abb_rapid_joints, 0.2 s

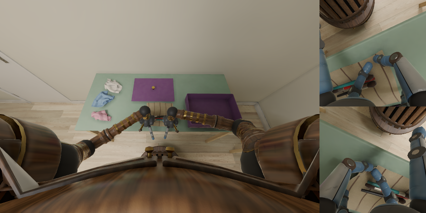R joints 57 44 -126 108 34 -81 2, 414 -91 815, 0 0 -100, 35 94 0, 0, tips 0 -12 173, 126 0 173, 0 7 170, -125 0 172. L joints 76 30 -126 109 24 -90 -17, 421 106 817, 0 0 -100, -34 94 0, 9, tips 0 15 177, 144 0 159, 0 -14 177, -144 0 159. Torso joints 561. Base. Head 0 62. Camera 99 0 1786, 47 0 -88, 0 -100 0
T_ROB_R: MoveAbsJ [57.0,43.6,-126.2,108.4,34.2,-80.7,2.4], vmax, fine, tool0;
T_ROB_R: g_MoveTo 0.0;
T_ROB_R: Set_thumb [0.0,-11.7,173.2];
T_ROB_R: Set_index [125.6,0.0,173.2];
T_ROB_R: Set_middle [-0.2,7.3,170.4];
T_ROB_R: Set_ring [-124.9,0.0,172.0];
T_ROB_L: MoveAbsJ [76.2,29.7,-125.8,108.5,23.8,-90.2,-16.8], vmax, fine, tool0;
T_ROB_L: g_MoveTo 9.0;
T_ROB_L: Set_thumb [0.0,14.9,177.2];
T_ROB_L: Set_index [144.4,-0.1,158.8];
T_ROB_L: Set_middle [0.3,-13.7,177.2];
T_ROB_L: Set_ring [-144.0,0.0,158.9];
Set_torso [560.9];
Set_base [0.0,0.0,0.0];
Set_head [0.0,62.1];

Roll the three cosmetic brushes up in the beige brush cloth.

T_ROB_R: MoveAbsJ [56.8,43.4,-126.0,108.4,34.2,-80.9,2.5], vmax, fine, tool0;
T_ROB_R: Set_thumb [0.0,-8.8,173.0];
T_ROB_R: Set_index [128.4,0.0,171.1];
T_ROB_R: Set_middle [-0.2,4.0,169.9];
T_ROB_R: Set_ring [-117.8,0.0,176.0];
T_ROB_L: MoveAbsJ [75.9,29.5,-125.6,108.3,23.6,-90.0,-16.8], vmax, fine, tool0;
T_ROB_L: g_MoveTo 0.0;
T_ROB_L: Set_thumb [0.0,5.0,171.9];
T_ROB_L: Set_index [136.5,0.0,164.8];
T_ROB_L: Set_middle [0.3,0.7,168.5];
T_ROB_L: Set_ring [-136.0,0.0,165.0];
Set_base [0.0,0.1,0.0];
Set_head [0.1,62.1];
